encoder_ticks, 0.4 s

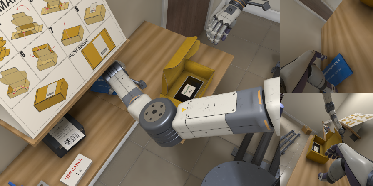R joints 1 66 -27 102 124 -53 -88, 395 -263 953, 7 37 -93, 18 91 37, 60, tips 15 9 124, 21 84 126, 4 85 126, -12 85 121, -27 87 110. L joints 56 20 -80 52 90 -27 -61, 684 80 861, 33 4 -94, -33 94 -8, 96, tips 15 11 123, 24 -101 126, 6 -105 125, -10 -40 66, -21 -40 59. Torso joints 842. Base. Camera 176 699 1809, 32 -52 -79, -85 -53 0
2065,2803,1745,3209,3460,1447,1043,60,15,9,124,21,84,126,4,85,126,-12,85,121,-27,87,110,2685,2278,1140,2640,3077,1737,1354,96,15,11,123,24,-101,126,6,-105,125,-10,-40,66,-21,-40,59,842,0,0,2048

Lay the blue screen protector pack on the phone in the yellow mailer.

2064,2805,1745,3211,3459,1448,1044,60,15,9,124,21,84,126,4,85,126,-12,85,121,-27,86,109,2683,2198,1187,2475,3145,1675,1238,96,15,11,123,24,-105,124,6,-105,125,-10,-40,65,-21,-40,59,842,0,0,2048
